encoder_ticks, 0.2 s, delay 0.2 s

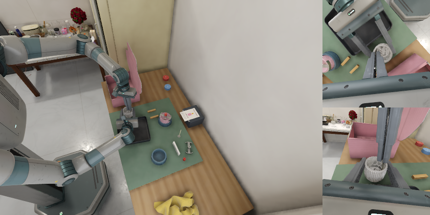R joints 12 -6 -13 85 -119 68 -72, 580 128 54, 23 91 -34, 97 -24 1, 65. L joints 66 33 -85 101 69 -77 -60, 590 111 97, 5 -15 -99, -79 59 -13, 3. Torso joints 823. Base. Camera 488 -554 989, 27 54 -80, 92 -38 6
2183,1978,1904,3019,692,2817,1226,65,2801,2424,1086,3194,2838,1170,1368,3,823,0,0,2048

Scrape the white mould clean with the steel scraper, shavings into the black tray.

2182,1978,1902,3014,690,2821,1227,56,2833,2429,1092,3218,2857,1156,1409,0,823,0,0,2048
